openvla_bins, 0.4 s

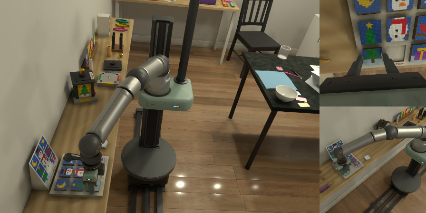R -262 306 1058, -10 77 62, -2 -63 78, 52. Base. Camera 1799, 10 -77 -63

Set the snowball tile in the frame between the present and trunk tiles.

148 90 130 128 112 154 152 128 128 128
